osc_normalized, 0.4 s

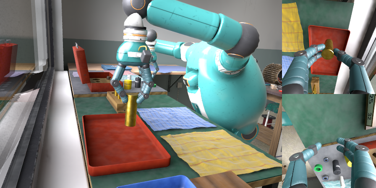R 350 -180 136, 0 0 -100, 100 0 0, 40, tips 0 -29 145, 12 28 147, -12 28 147. L 529 520 195, 1 0 -100, 98 21 1, 21, tips 0 18 145, 12 -18 146, -12 -22 147. Base. Camera 598 1072 349, -16 -95 -25, -99 15 6

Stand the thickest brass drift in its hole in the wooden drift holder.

[0.000, 0.000, 0.000, 0.000, 0.000, 0.000, 0.37, 0.000, 0.000, 0.000, 0.000, 0.000, 0.000, 0.000, 0.000, 0.000, 0.028, -0.598, -0.004, 0.000, 0.000, 0.000, 0.90, 0.000, 0.000, 0.000, 0.000, 0.000, 0.000, 0.000, 0.000, 0.000, 0.000, 0.000, 0.000]
